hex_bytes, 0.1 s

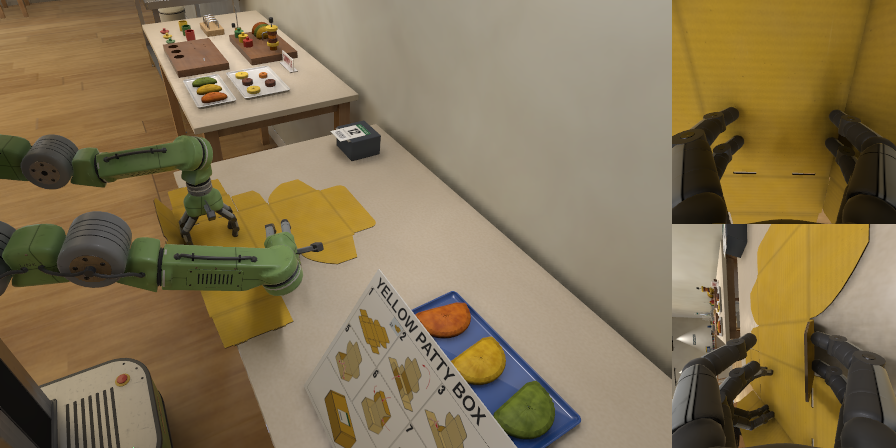R -125 745 803, -7 53 85, 25 83 -50, 60, tips 18 -38 147, 18 38 146, -18 41 147, -18 -38 146. L -333 801 900, 0 100 -1, -89 0 -45, 101, tips 18 58 147, 18 -59 146, -18 -57 146, -18 60 146. Base. Camera 1618, 0 65 76, 100 0 0

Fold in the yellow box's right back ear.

7DE7858677C77DA7E18888008008008008008008007EE8028008008007FF8058007FC7FE80A3328008008008008008008007F980C8007F0807800800800
